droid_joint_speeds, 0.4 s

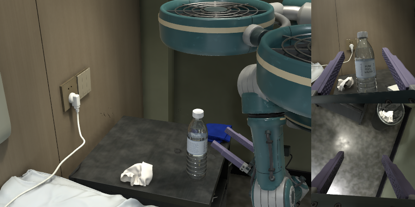R joints -36 70 39 126 86 -78 141, 276 -307 653, 30 28 -91, 86 -49 13, 80. L joints -22 8 -54 86 -127 -99 -69, 217 148 648, 79 46 41, 50 -86 0, 80. Torso joints 272. Camera -545 724 1199, 81 -40 -42, -45 -90 -2

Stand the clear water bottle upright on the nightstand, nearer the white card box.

done
